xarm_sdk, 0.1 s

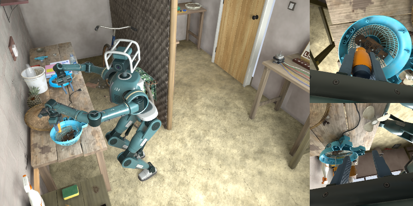R 399 -296 247, -10 65 -76, -99 -11 3, 46. L 578 27 194, 4 -4 -100, -47 -88 1, 28. Base. Camera 596 1409 1349, -40 -68 -62, -86 51 -1
right.set_servo_cartesian([398.7, -296.4, 247.3, 177.4, 40.9, -85.5])
right.set_gripper_position(352)
left.set_servo_cartesian([577.6, 26.6, 194.1, 179.2, -3.0, -28.2])
left.set_gripper_position(220)
base.move(0.0, 0.0, 0.0)

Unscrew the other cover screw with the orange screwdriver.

right.set_servo_cartesian([398.8, -296.5, 247.2, 177.4, 40.9, -85.5])
left.set_servo_cartesian([577.6, 26.0, 194.2, 179.2, -2.8, -28.5])
left.set_gripper_position(0)
base.move(-0.1, 0.1, 0.0)
